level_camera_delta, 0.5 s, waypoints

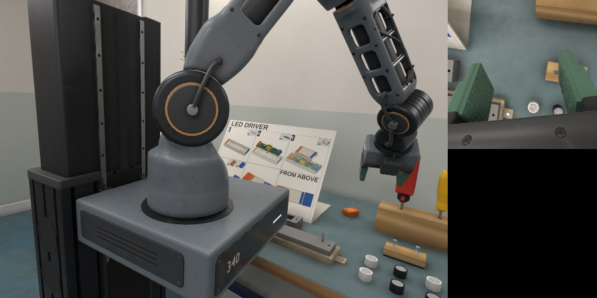R 380 161 613, 22 79 57, 93 0 -36, 67. Base. Camera 351, 1 19 98, 100 -5 0

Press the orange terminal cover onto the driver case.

R501526549490485504500 B500500500
